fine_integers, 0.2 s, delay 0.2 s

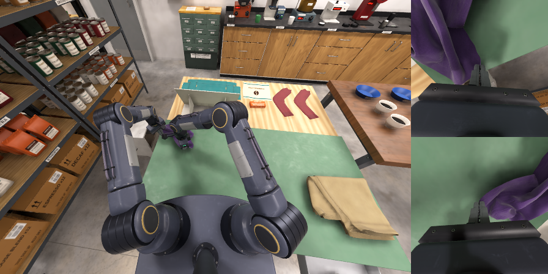R 481 132 856, 0 0 -100, 95 33 0, 2. L 617 311 813, 7 -6 -100, -75 65 -10, 2. Base. Head 0 55. Camera 46 2 1589, 57 0 -82, 0 -100 0
48073,13228,85610,18216,25576,34,185,61724,31148,81333,-12877,28178,-1360,195,0,0,0,-4,9600

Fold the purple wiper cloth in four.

48086,13216,85604,18224,25573,30,404,61799,31079,81103,-12857,28127,-1590,0,-4,5,2,-2,9598
